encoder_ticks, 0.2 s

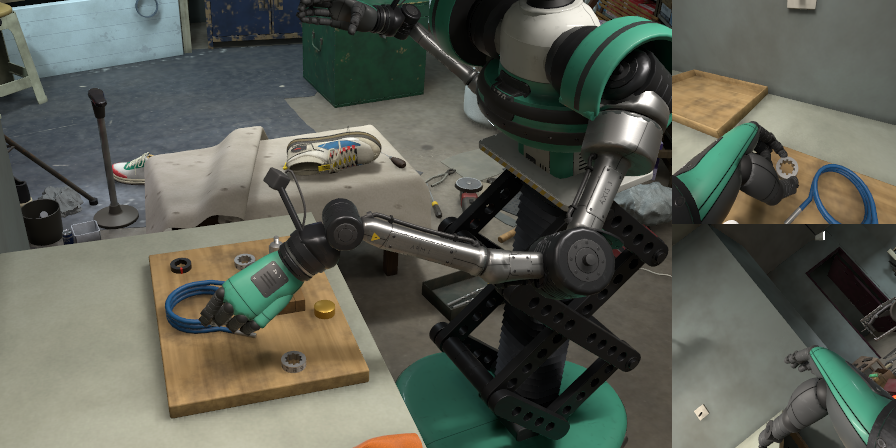R joints -25 -2 78 138 122 -56 13, 267 -433 1093, 77 63 0, 59 -72 36, 96, tips 15 -12 123, 21 106 124, 4 106 125, -13 107 122, -28 104 102. L joints 49 29 -28 83 33 -58 65, 702 187 901, 30 -56 -77, -88 -48 1, 18, tips 16 -24 124, 15 -68 125, 6 -45 64, -10 -42 57, -22 -41 52. Torso joints 223. Base. Camera 920 1068 1583, -35 -78 -52, -91 41 0
1760,2030,2935,3614,3442,1416,2193,96,15,-12,123,21,106,124,4,106,125,-13,107,122,-28,104,102,2609,2382,1733,2994,2421,1388,2788,18,16,-24,124,15,-68,125,6,-45,64,-10,-42,57,-22,-41,52,223,0,0,2048

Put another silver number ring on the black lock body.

1760,2030,2934,3614,3441,1416,2193,96,15,-12,123,21,106,124,4,106,125,-13,107,122,-28,104,102,2623,2420,1729,3002,2576,1384,2652,3,16,-38,121,17,-55,122,6,-45,63,-11,-43,56,-21,-41,51,223,0,0,2048
